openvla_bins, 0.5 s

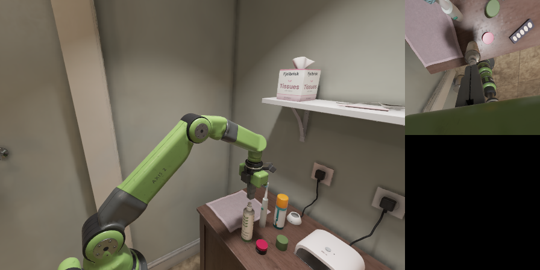R 190 255 721, 0 95 31, 48 28 -83, 0. Camera 673, 0 -95 -31

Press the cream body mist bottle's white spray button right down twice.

126 152 135 128 128 128 3
